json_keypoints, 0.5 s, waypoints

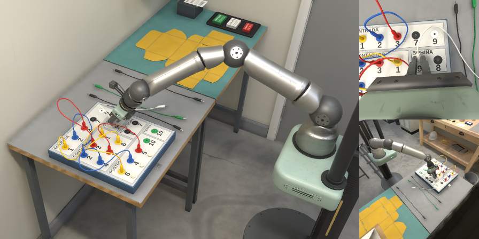R 774 256 73, 55 2 -84, 3 -100 0, 11. Camera -1 1363 1284, 30 -68 -67, -89 -45 6
{"arm": {"points": [708.6, 254.0, 173.1, 773.9, 271.9, 72.8, 774.8, 240.7, 72.7]}}

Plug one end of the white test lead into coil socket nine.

{"arm": {"points": [709.3, 254.1, 161.7, 771.2, 266.3, 59.2, 771.8, 246.3, 59.1]}}
